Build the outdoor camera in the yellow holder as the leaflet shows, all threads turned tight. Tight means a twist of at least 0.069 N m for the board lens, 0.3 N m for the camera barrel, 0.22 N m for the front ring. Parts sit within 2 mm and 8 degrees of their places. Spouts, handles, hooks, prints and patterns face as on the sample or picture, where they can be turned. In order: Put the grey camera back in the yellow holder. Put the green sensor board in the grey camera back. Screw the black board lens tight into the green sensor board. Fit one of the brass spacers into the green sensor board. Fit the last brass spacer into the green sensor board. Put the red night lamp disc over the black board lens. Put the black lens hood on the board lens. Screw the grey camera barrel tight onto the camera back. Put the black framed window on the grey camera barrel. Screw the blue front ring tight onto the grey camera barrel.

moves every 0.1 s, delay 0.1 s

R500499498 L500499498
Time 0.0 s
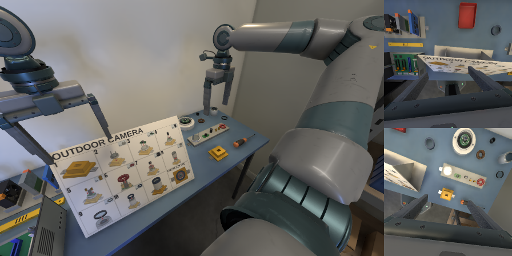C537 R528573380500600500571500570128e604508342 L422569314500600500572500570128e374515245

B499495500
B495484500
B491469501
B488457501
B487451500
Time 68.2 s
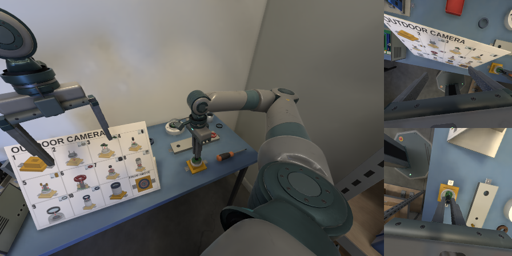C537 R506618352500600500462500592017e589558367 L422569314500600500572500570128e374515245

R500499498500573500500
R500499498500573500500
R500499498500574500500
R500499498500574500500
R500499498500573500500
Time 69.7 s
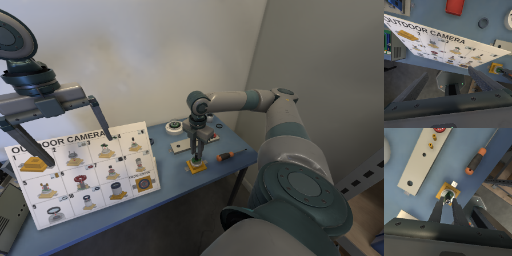C537 R506619352500600500574500433027e588558367 L422570314500600500572500570128e374515245

R500499498500497500500
R500499498500478500500
R500499498500456500500e500498500 Le501501502
R500499499500439500500
R500498499500431500500
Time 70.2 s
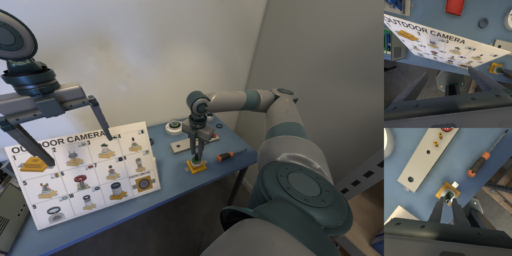C537 R506619351500600500585500448027e588558367 L422570314500600500572500570128e374515245

R500498499500429500500
R500499498500428500500
R500499498500428500500
R500499498500427500500e499499501
R500499499500427499500
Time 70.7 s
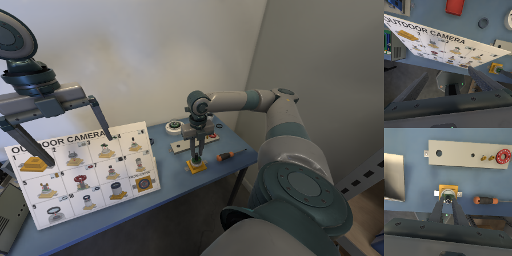C537 R506618351500600500586500551027e589559367 L422570314500600500572500570128e374515244

R500499499500428500500
R500499499500428500500
R500499499500428500500
R500499499501428500500
R500499499501428500500e499499501
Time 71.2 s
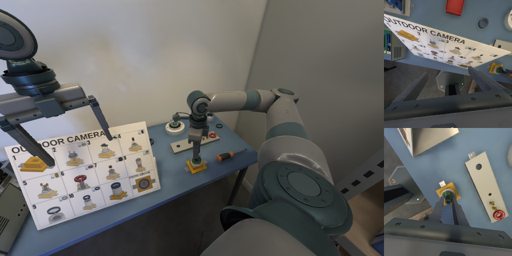C537 R506618352500600500512500599027e589559367 L422570314500600500572500570128e374515244

R500499498501428500500
R500498498500427500500
R500499498500427500500
R500499499500428500500
R500499499500428500500
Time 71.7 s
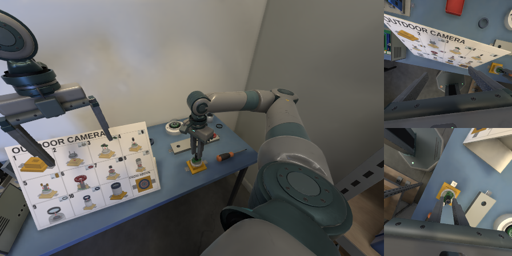C537 R506619352500600500422500563027e588559367 L422570314500600500572500570128e374515245

R500499499500428500500e499499501
R500499498500428500500
R500498498500428500500
R500498499500428500500
R500499499500427500500
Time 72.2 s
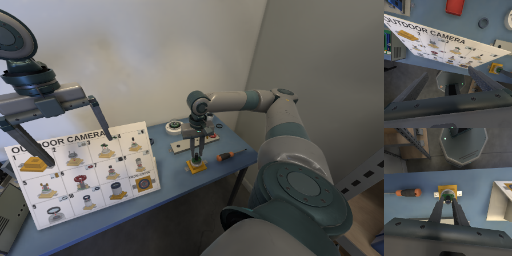C537 R506618351500600500405500468027e588559367 L422570314500600500572500570128e374515244

R500499499500427500500
R500499498500431500500e500500501
R500499498500450500500
hold
R500499499
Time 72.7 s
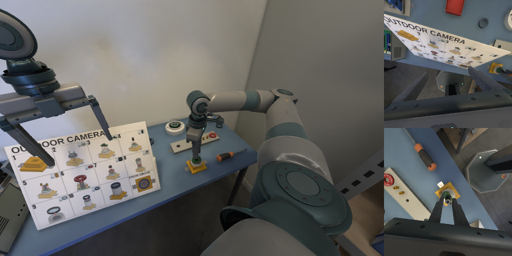C537 R506618351500600500476500403027e588559367 L422570314500600500572500570128e374515244

hold
hold
R500499499501500500486
hold
hold
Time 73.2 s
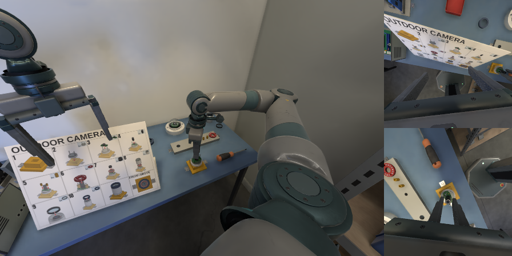C537 R506618352500600500481500402017e588559367 L422570314500600500572500570128e374515244

hold
hold
R500499498500500500494
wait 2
R500499498500522500500
R500499498500544501500
R500499498500562501500
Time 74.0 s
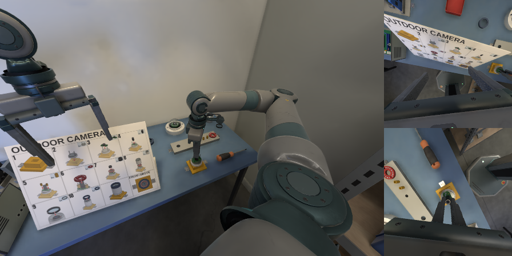C537 R506618352500600501463501407017e588559367 L422570314500600500572500570128e374515244

R500499498500568501500
R500499499500570500500e500498501
R500500499500571500500
R500500499500571500500
R500499498500571500500
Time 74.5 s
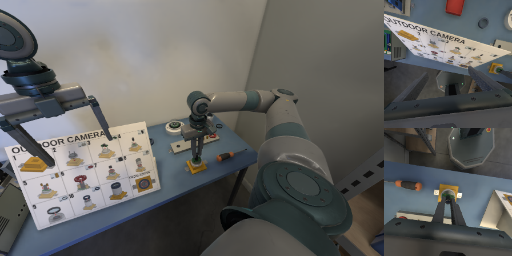C537 R506619352500600500405500469017e588559367 L422570314500600500572500570128e374515245

R500499498500571500500
R500499498500571500500
R500499499500571500500e500498500 Le501501502
R500499499500571500500
R500499499500572500500
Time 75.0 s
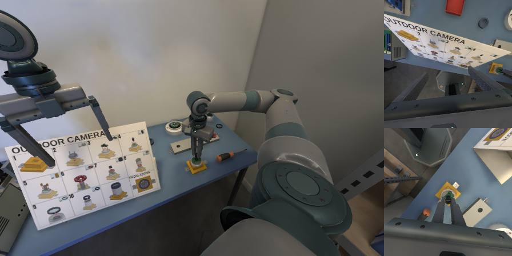C537 R506619352500600500422500562017e588559367 L422570314500600500572500570128e374515244

R500499499500572500500
R500499498500571500500
R500499498501571500500
R500499498501571500500e499498500 Le501501501
R500499498500571500500 Le500505502
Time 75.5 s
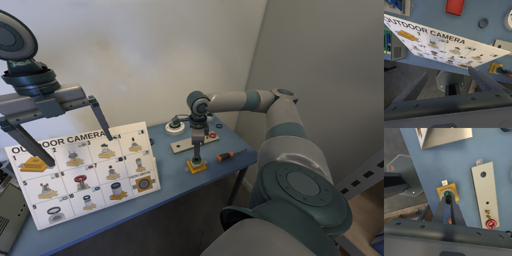C537 R506619352500600500510500599017e588559367 L422570314500600500572500570128e374515244

R500499499500571500500
R500500499500570500500
R500500499500563500500
R500500498500554500500
R500500498500543500500
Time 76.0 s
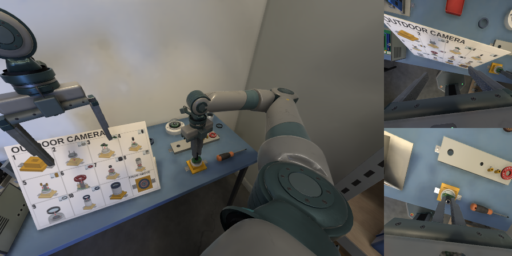C537 R506618352500600500590500543017e588558367 L422569314500600500572500570128e374515245

R500500498500535500500
R500500498500528500500
R500500498500523500500
R501500498500520500500e500497500 Le500502501
R501500498500518500500
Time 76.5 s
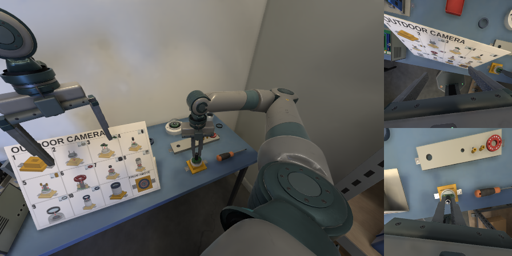C537 R505618352500600501600500506017e588558367 L422569314500600500572500570128e374515245

R501500498500515500500
R500500498500511500500
R500500498499508500500
R500500498499506500500
R500500498500506500500
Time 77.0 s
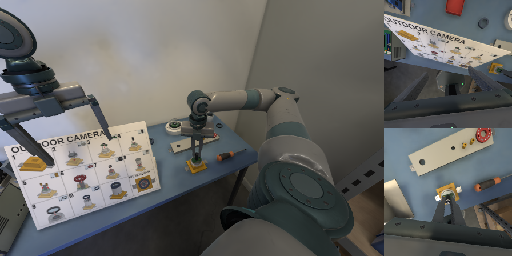C537 R506618352500600500599500488017e589557367 L422569314500600500572500570128e374515245

R500500498500506500500
R500499499500499500500
hold
hold
hold
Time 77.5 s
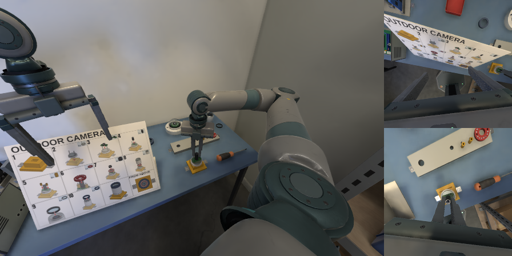C537 R506618352500600500599500487017e589557367 L422569314500600500572500570128e374515245

hold
R500499498500500500512
hold
hold
hold
R500498499501489500500
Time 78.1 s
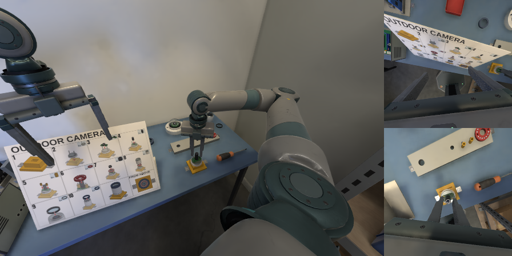C537 R506618352500600500599500487029e589557367 L422569314500600500572500570128e374515245

R500498499501468500500
R500497499501448500500
R500497499500435500500
R500496499500430499500
R500496499500428499500e498499502
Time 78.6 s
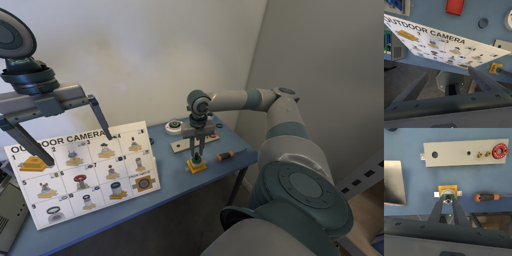C537 R506618352499600500595500533029e589558367 L422569314500600500572500570128e374515245

R500497498501437500500e498498501
R500498498500459500500
hold
R500498499500493500500
hold
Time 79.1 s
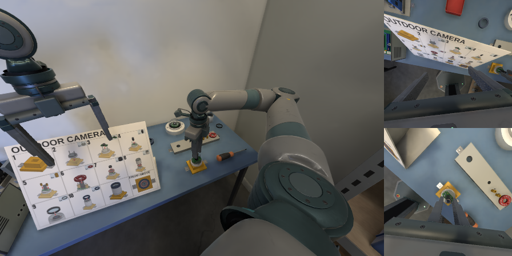C537 R506617352500600500547500588029e589558367 L422570314500600500572500570128e374515245

hold
hold
R500493498
R500487500501499500500
R503481509501494500500
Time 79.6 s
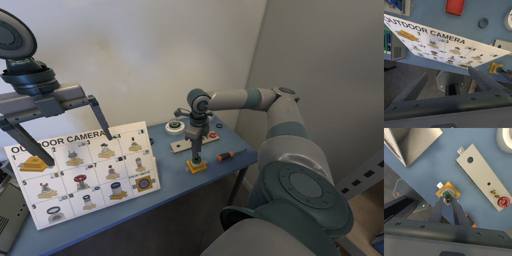C537 R506616352500600500546500589029e589557367 L422570314500600500572500570128e374515245

R505479521500488500500
R509483533500482500500
R511488541500478500500
R513493546500477499500
R514496548501476499494
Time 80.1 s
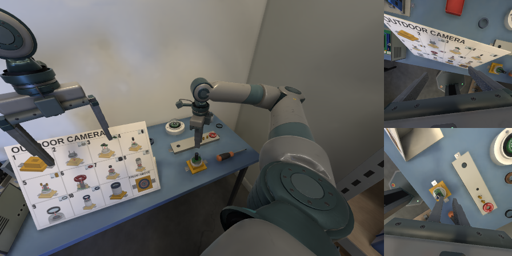C537 R508610363499600500527500596029e592556365 L422570314500600500572500570128e374515245

R513498549501476499500
R513500549501476500500
R513503548501476500500
R513508547501476500500
R512517543501476500500
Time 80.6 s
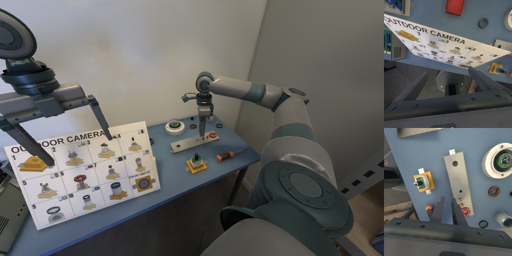C537 R513610383500600499493501600023e595557364 L422570314500600500572500570128e374515245

R510526537501476500500
R507533526501478500500
R505534516502480500500
R503529507501486500500
R501521502
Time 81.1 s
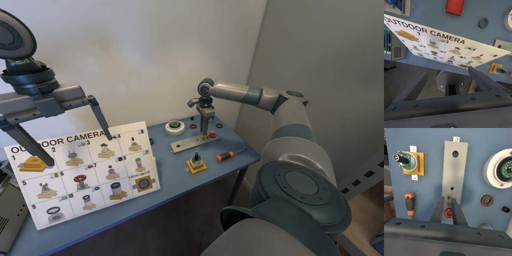C537 R517622395500600500463500593023e595559363 L422570314500600500572500570128e373515244

R500512499501497500500
hold
hold
R500499499
hold
hold
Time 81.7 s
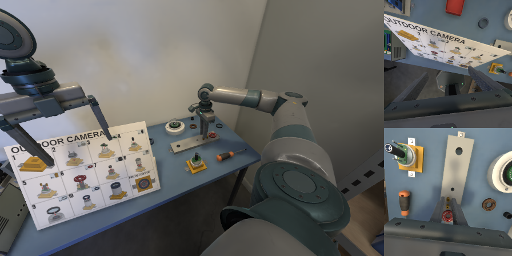C537 R517626396500600500459500591023e596560363 L422570314500600500572500570128e373515245

hold
R500502499
R499506499
R499511498
R500514498e498500502
R500513498
R500509499
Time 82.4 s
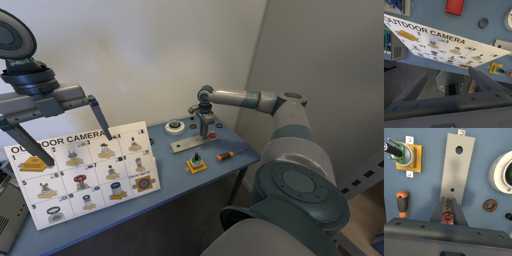C537 R517630396500600500459500591023e595561363 L422569314500600500572500570128e374515245

hold
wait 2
R500499499
hold
hold
R500499499500500500486
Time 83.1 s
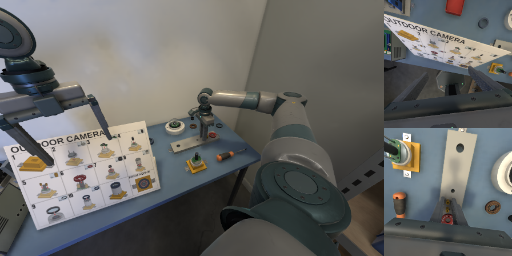C537 R517632396500600500459500591023e595560363 L422569314500600500572500570128e374515245

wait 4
R500499498500500500497
hold
hold
R500492499
R500484498
R499470497
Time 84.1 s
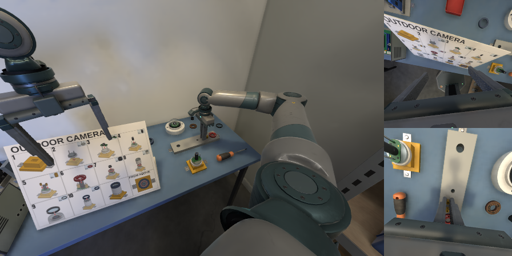C537 R517632396500600500459500591011e595560363 L422569314500600500572500570128e374515245

R498458494
R497447489
R494441481
R489445468
R485454456
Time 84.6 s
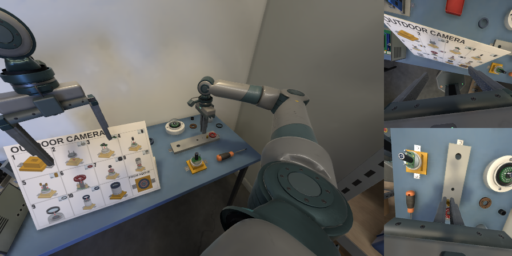C537 R516615393500600500459500591011e595557363 L422569314500600500572500570128e374515244

R481470446
R479484439
R478494435e483495509
R478499434e480494510
R478502434
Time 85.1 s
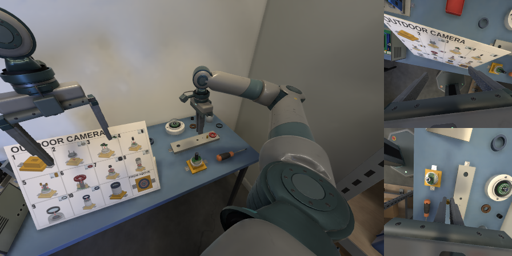C537 R509603373500600501459499591011e591555366 L422569314500600500572500570128e374515245

R480506438
R484514451
R489522466
R494524481
R497520491
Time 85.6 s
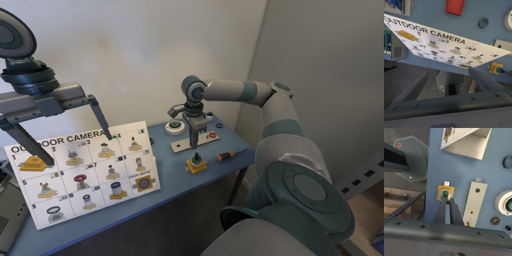C537 R501608351500600501459499591011e582555370 L422569314500600500572500570128e374515245

R499512496
hold
hold
hold
hold
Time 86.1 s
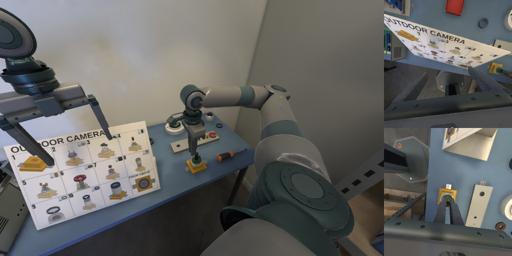C537 R501613350500600500459500591011e582556370 L422569314500600500572500570128e374515245

R500500499
R500502498
R500505498
R500506498
R500506499
R500506499
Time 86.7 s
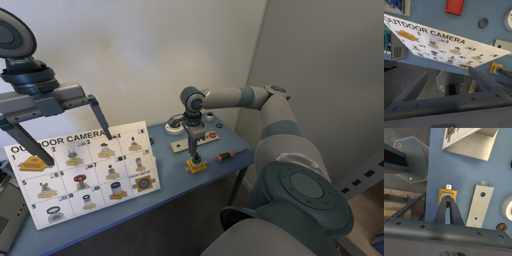C537 R501615350500600500459500591011e582557370 L422569314500600500572500570128e374515245

R500506499
R500506498
R500506498
R500506498
R500506499
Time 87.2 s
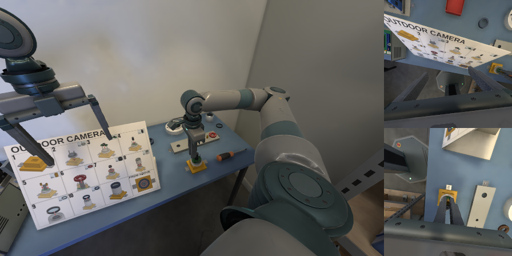C537 R501617350500600500459500591011e582558370 L422569314500600500572500570128e374515245

R500506499
R500506499
R500506499
R500506499
R500506499
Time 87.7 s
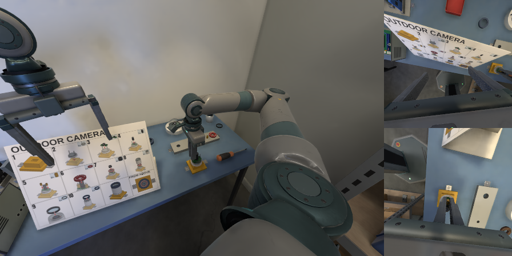C537 R501620350500600500459500591011e582559370 L422569314500600500572500570128e374515245

R500506498
R500506498
R500506498
R500506499
R500505499
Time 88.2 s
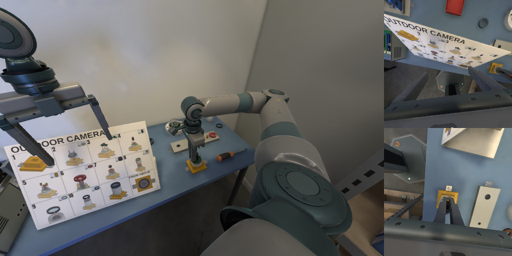C537 R501623350500600500459500591011e582560370 L422569314500600500572500570128e374515245

R500499499
hold
hold
hold
hold
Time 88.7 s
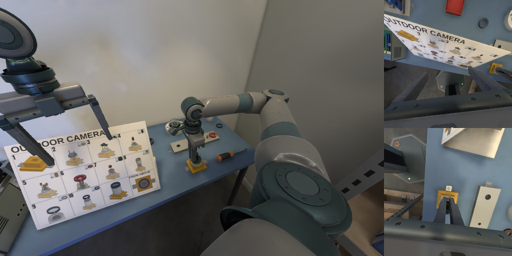C537 R501623350500600500459500591011e583560370 L422569314500600500572500570128e374515245

hold
R500499499500500500510
hold
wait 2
R500492498
R500483498
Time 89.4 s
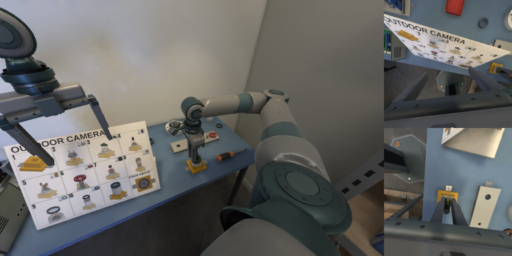C537 R501623350500600500459500591021e583560370 L422569314500600500572500570128e374515245

R500469500
R502456503
R507448513
R513447525
R520458539
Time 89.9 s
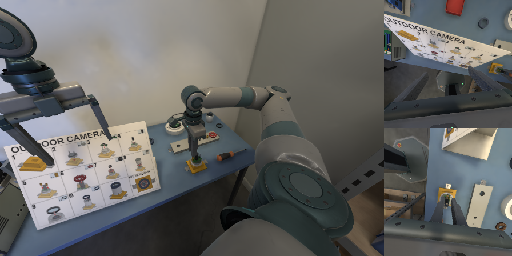C537 R501611351500600500459500591021e583556370 L422569314500600500572500570128e374515245

R526471550
R530485558
R531493562
R532498563
R531502562
